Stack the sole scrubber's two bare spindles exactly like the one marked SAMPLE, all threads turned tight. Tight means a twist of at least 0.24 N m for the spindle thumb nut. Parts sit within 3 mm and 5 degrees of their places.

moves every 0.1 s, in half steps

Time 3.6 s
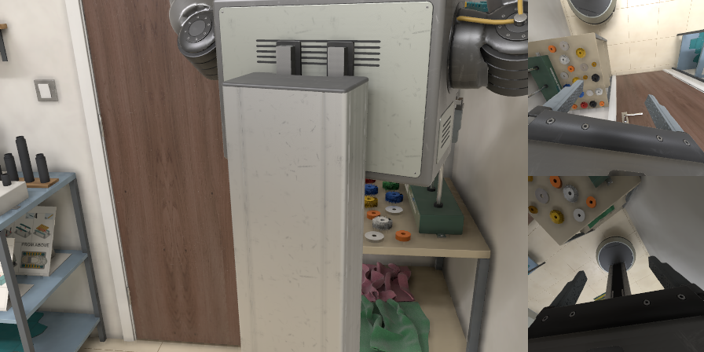C520 R589576517500600500588500452110e619456494 L500544601500600500412500548110e451464564

hold
B499500503
B495500511
B490500524
L495498496 B485500537
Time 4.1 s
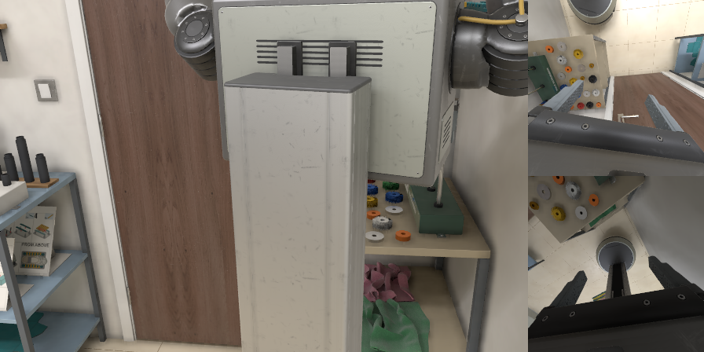C520 R585577517500600500590500456110e617456495 L493545598500600500410500544110e446464561

L489498494 B481499548
B477499558
R493498497 B474498565
L497498497 B471498572
B468498578
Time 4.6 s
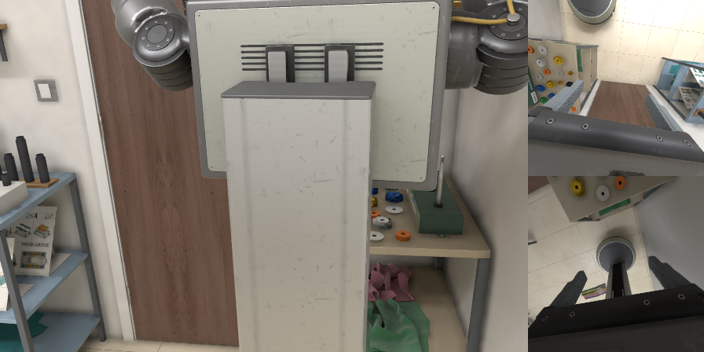C520 R561577517500600500597500477110e600456502 L454545575500600500403500523110e419464530

B466498581
B466497583
B466497583
B467497581
B468498575
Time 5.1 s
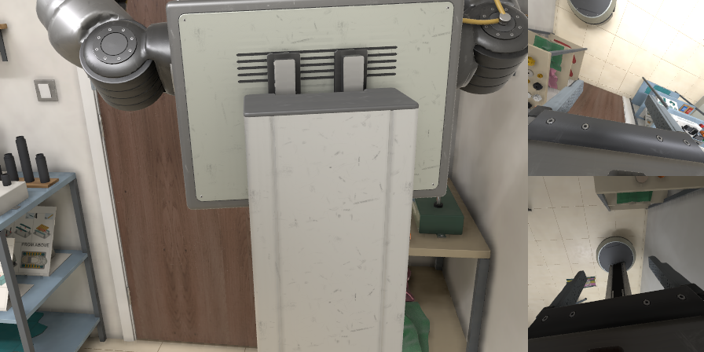C520 R532576508500600500600500506110e573456506 L412544532500600500400500494110e392464480

B471498571
B473498565
B477498557
R502500501 B481499544
L502500505 B486499533
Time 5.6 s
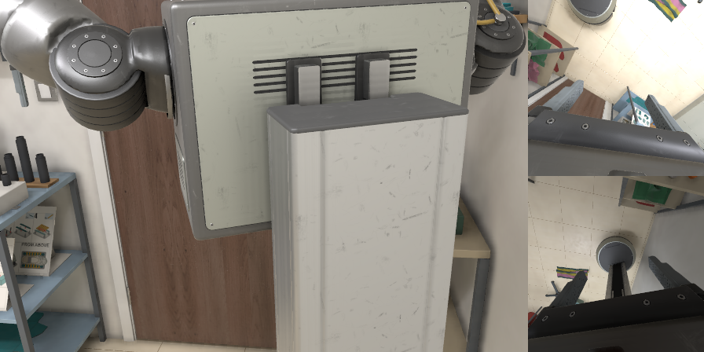C520 R515576497500600500596500526110e554456503 L393544496500600500404500474110e383464438

R504502506 B491499523
B496499512
R504502506 L505502508
hold
hold
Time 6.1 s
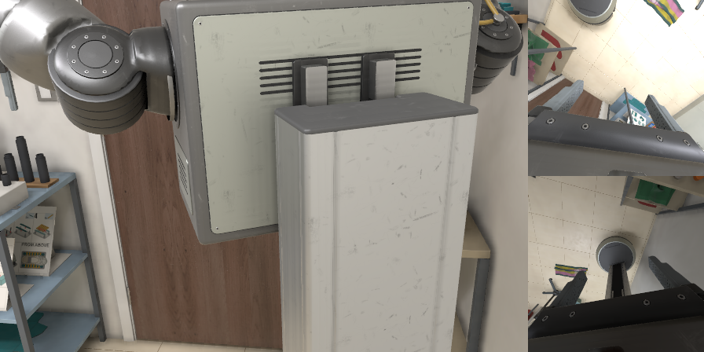C520 R513577496500600500596500529110e551456502 L391545492500600500404500471110e382464431

hold
hold
L496500494500510494500 B500500500
L492500493500524487500
L483500489505544476500
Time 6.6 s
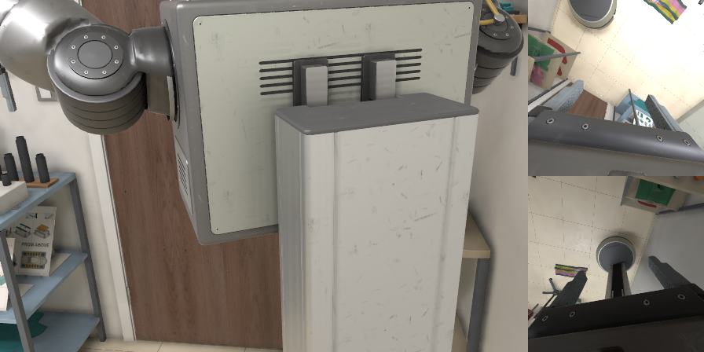C520 R513576496500600500596500529110e551456502 L390544491505600500402505480110e381464429

L474500484509560469500
L469500475514572467500
L468498471520576469500
L469496469525580473500
L469496469531580480500
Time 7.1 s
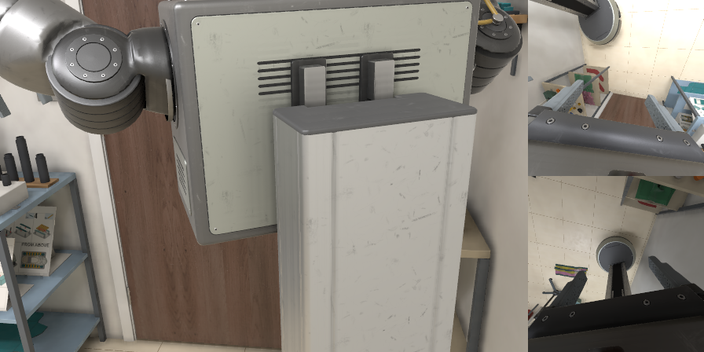C520 R513576495500600500596500529110e551456502 L383544485531595503413527541110e375469420

L469496469535580485500
L467494464540582489500
L464494459544584495500
L464494454549584501500
L465496451553582507500e484512428
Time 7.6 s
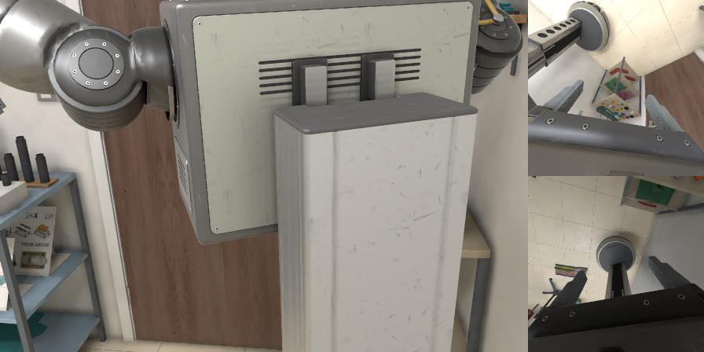C520 R513577496500600500596500529110e551456502 L374543476541590511462506592110e372469408

L465494451555580512500
L468496448558578517500
L470496450560576522500
L472500449558572528500
L473500452558568533500
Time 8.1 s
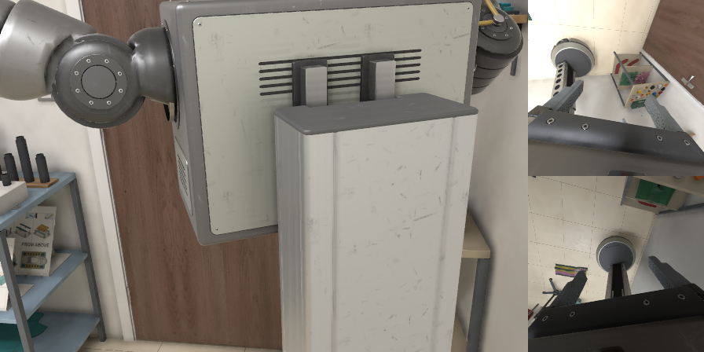C520 R513576496500600500596500529110e551456502 L368542465539588528519463591110e368476386

L478502457553558535500
L483504466547550535500
L487506472542544535500
L491508478538536536500
L494512483537530533500
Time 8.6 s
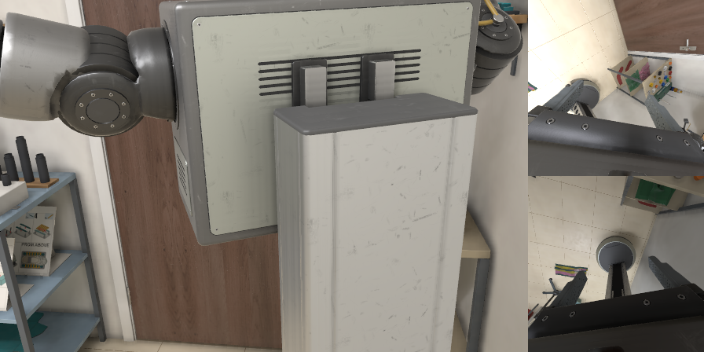C520 R513576496500600500596500529110e551456502 L363544456528582549567446551110e368490364

L497514486536524529500
L500520494537516522500
L503524503539510517500
L505534515541506511500
L507540526542502507500
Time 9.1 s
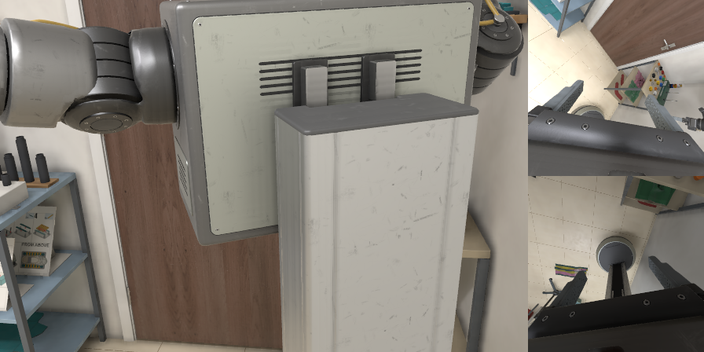C520 R513576495500600500596500529110e551456502 L364550457523567570580446525110e373497349

L512554543541498505500
L516562559540494502500
L521574574533492504500
L522578583524492505500
L525582588511492511500
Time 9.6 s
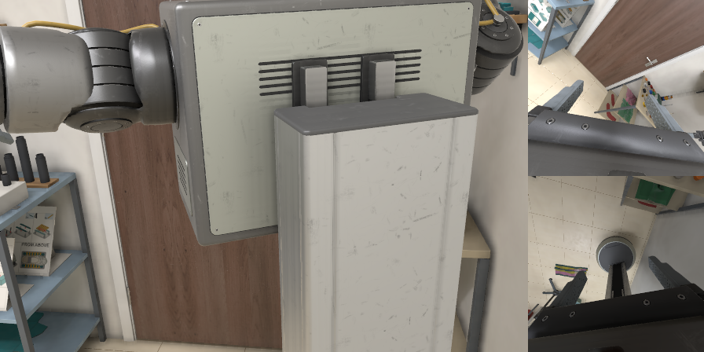C520 R513576495500600500596500529110e551456502 L368566472517547587582444514110e369508352

L526582589503494516500
L531584588493496525500
L532584585486498531500
L536580582480500542500
L538576576475502550500
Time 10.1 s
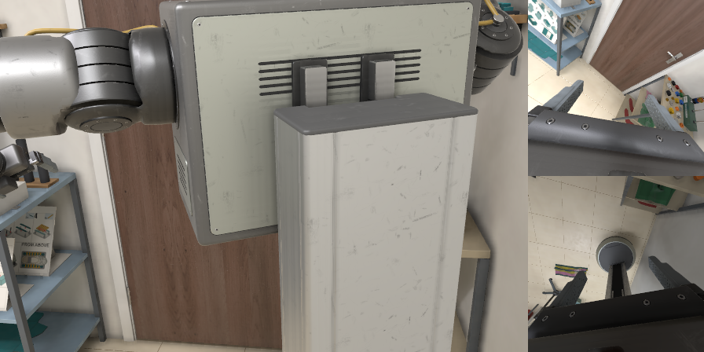C520 R513576496500600500596500529110e551456502 L375585493503556583593468519110e360521375

L534562562475506550500
L527546547478508547500
L517530530485506535500
L513516518489504524500
hold
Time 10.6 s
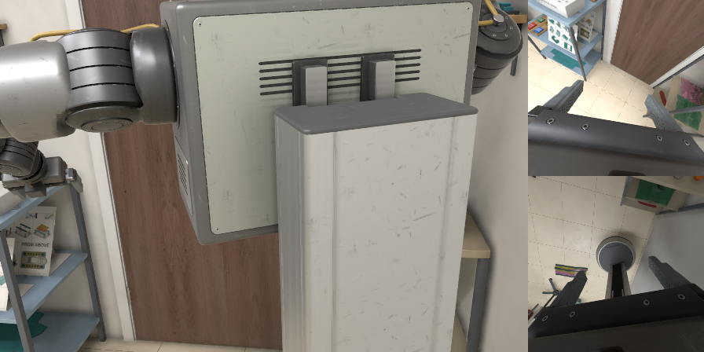C520 R513576496500600500596500529110e551456502 L380594502488566574599500517110e358531395

L502500501499500504500
hold
hold
L502500501
B502500502
B508500508
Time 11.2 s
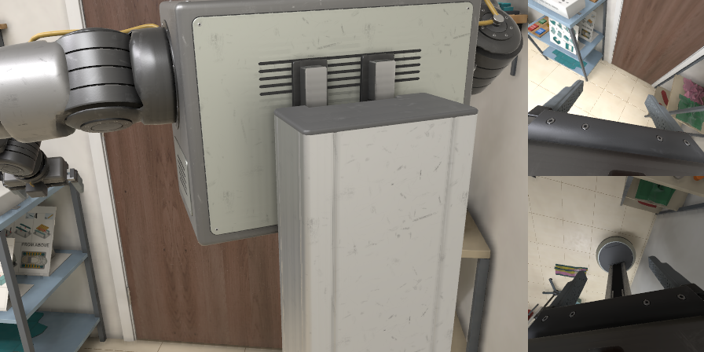C520 R513576496500600500596500529110e551456502 L380594502487566574599500517110e358531396

B518500518
B529501529
L493506506 B539501539
L492506505 B546502547
R494502504 B554503554
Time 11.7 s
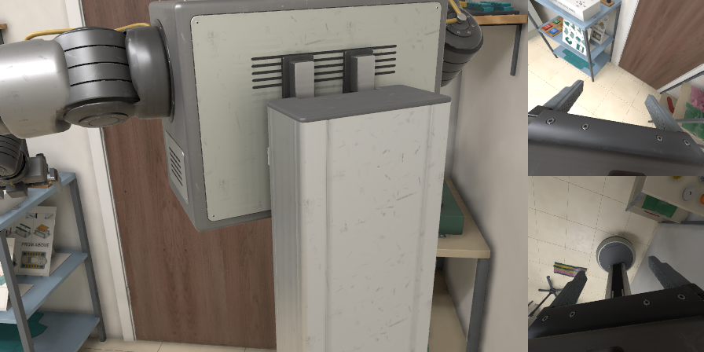C520 R501576507500600500593500537110e535456519 L368594502481566573597500525110e354531394

B561504561
B566504563
L498502499 B569504566
B572505569
B573505571
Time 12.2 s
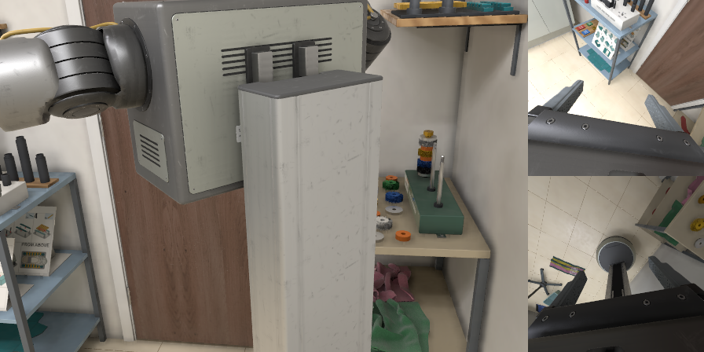C520 R460576532500600500581500559110e493456550 L333594494463566565587500549110e347531386

R496500499 B573505570
B571505567
B568504565
B563504560
B557503555
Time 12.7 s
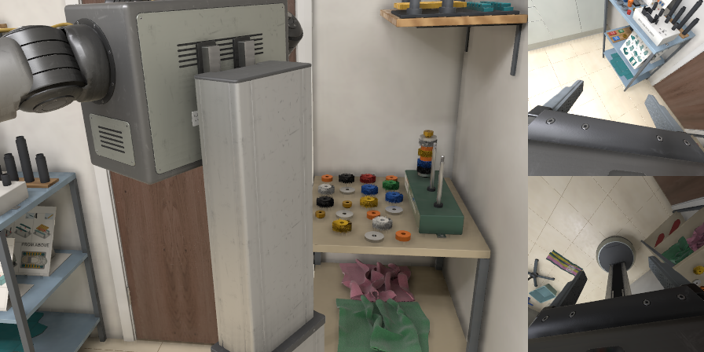C520 R415577546500600500564500577110e443456572 L300594479449566555573500568110e340531378

B550503548
R505498498 B543502540
L503498499 B533502530
B522501521
R509498499 B513501512
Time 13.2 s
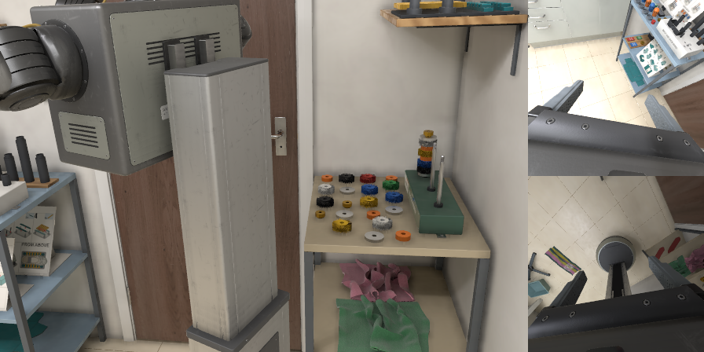C520 R388577550500600500553500585110e413456579 L284595467442567547563500577110e337531373

L507494503 B504501503
B500501497
B500501493
B501501488
B501501482
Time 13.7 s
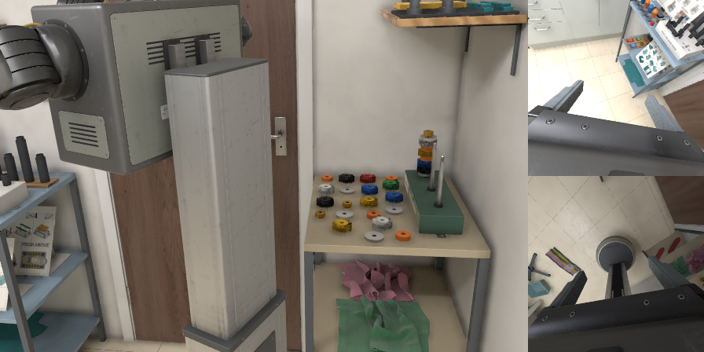C520 R389576551500600500554500584110e414456580 L284594470442566548564500577110e335531375

B501501475
R501500503 B502501471
B503501466
B503501461
L501498503 B503501456
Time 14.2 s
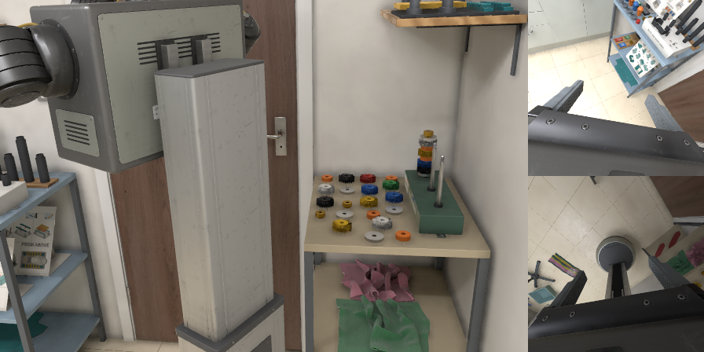C520 R396576559500600500563500578110e424456585 L282594490448566554572500569110e323531390

R499500502 B503501451
B503501447
L501500503 B504501443
B504501440
B505501436
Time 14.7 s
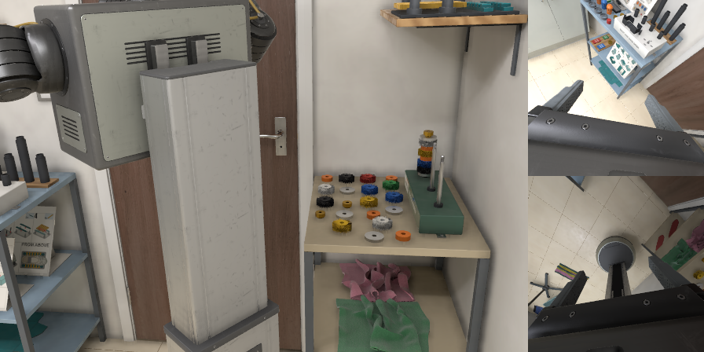C520 R410576570500600500576500564110e443456590 L286594523459566563584500554110e307531418

R502500501 B505501431
B505501428
R502500501 L499500502500502500500 B505501424
B505501421
L502498501 B506501419
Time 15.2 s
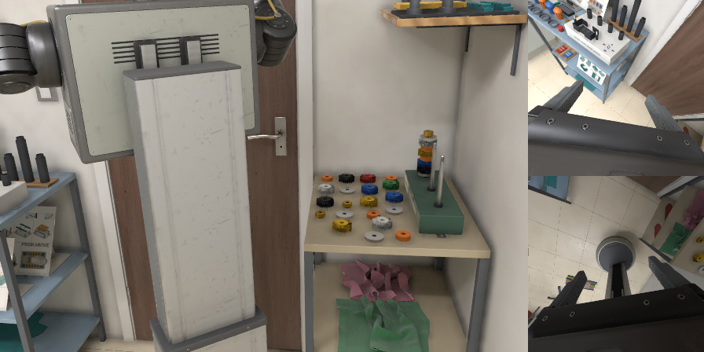C520 R432577580500600500590500543110e469456591 L300594567477566571595500530110e294531459

B506501416
B507501413
L502500501 B507501409
B507501408
B506501406
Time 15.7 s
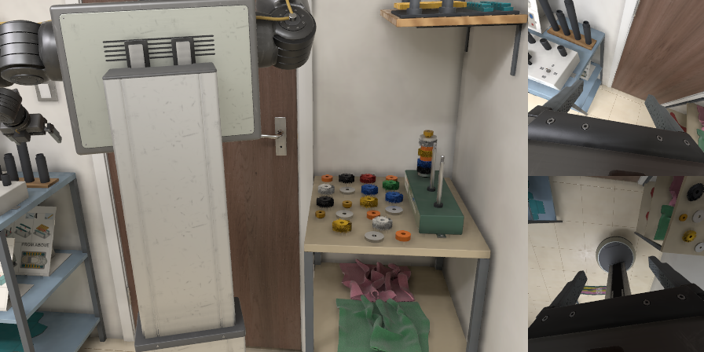C520 R461577584500600500599500514110e499456584 L331594612500566575600500501110e292531510

B507501407
B507501406
B508501405
B507501404
B508501404
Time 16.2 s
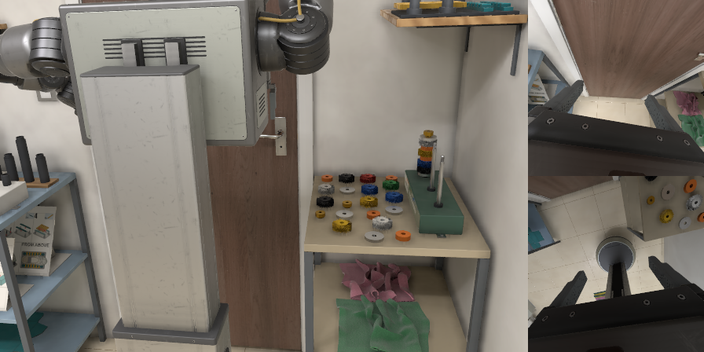C520 R491576579500600500598500482110e528456567 L377594647523566571595500469110e308531563

B507501403
B507501404
B507501405
B507501408
B507501409
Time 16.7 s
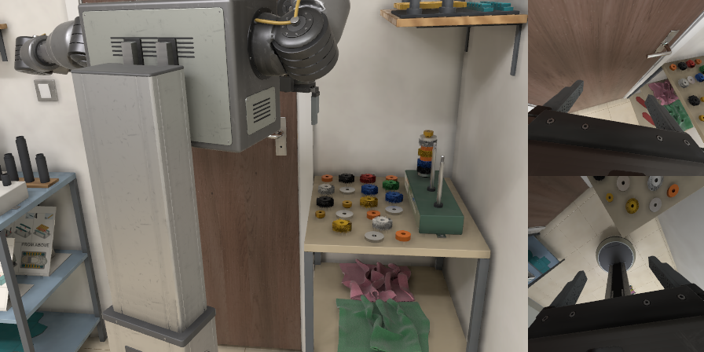C520 R519577564500600500587500451110e550456541 L433594665545566560580500440110e340531609

B506501411
B507501412
B506501415
B506501417
B506502420
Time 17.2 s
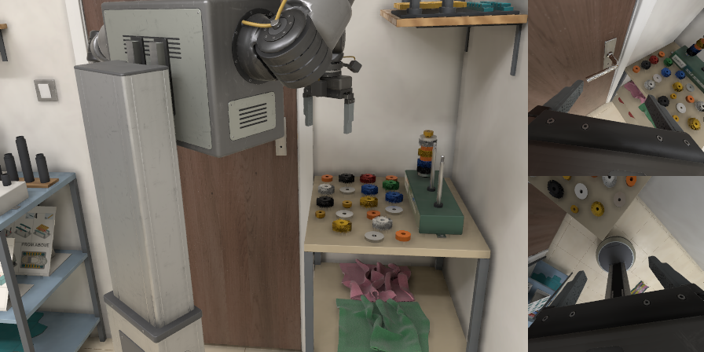C520 R539577544500600500569500427110e561456513 L486594666561566544558500419110e381531639

B506502424
B506502425
B505502429
L498498499 B505502434
B505502438
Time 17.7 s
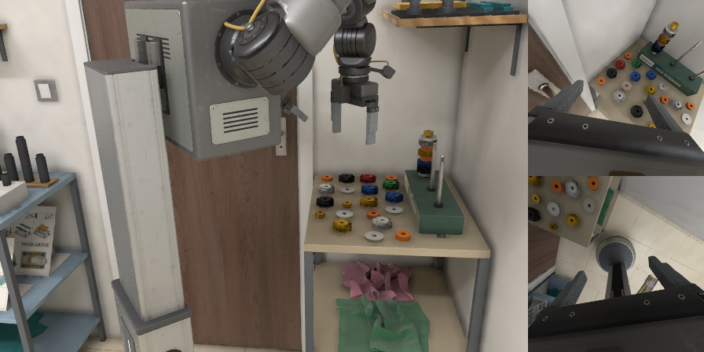C520 R550577523500600500549500413110e564456487 L529594654570566527536500407110e421531654

B505502442
L498500499 B504502447
L497500501 B504502451
B504502456
B504502462
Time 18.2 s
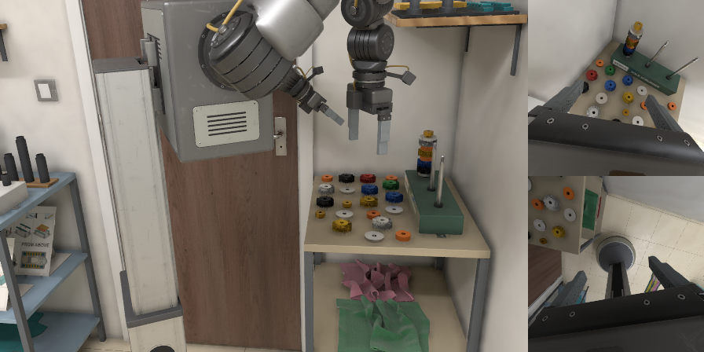C520 R554577506500600500532500405110e561456468 L557594639573566514519500402110e451531658

R499500502 B504502466
B504502472
L497500501 B504502476
B503502481
B503502486
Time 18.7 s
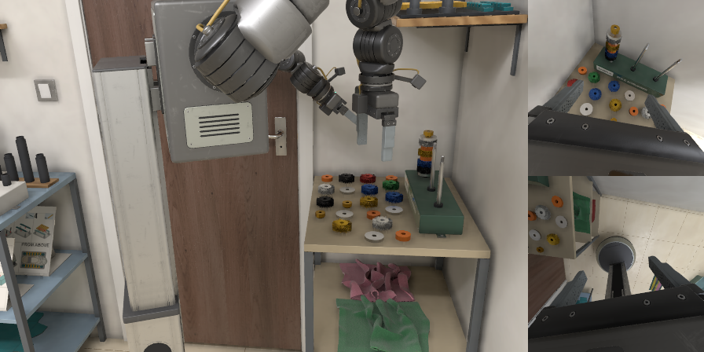C520 R556577497500600500522500402110e559456459 L572594629575566507509500400110e468531659

L497500501500498500500 B502502492
hold
hold
hold
hold
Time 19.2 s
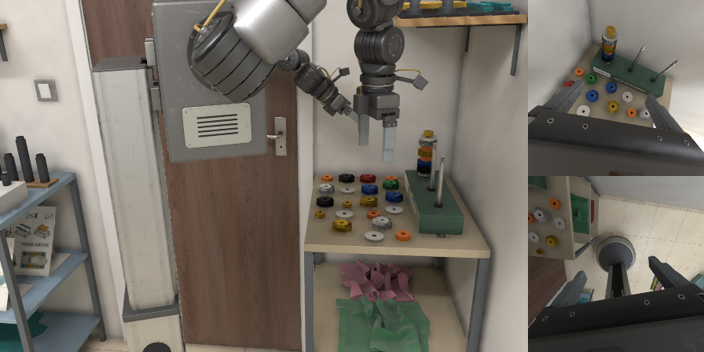C520 R556577495500600500521500402110e559456457 L574594627575566506508500400110e470531658

hold
R500500500 L501498498
hold
hold
hold
R500502500 L500502500 B500500500
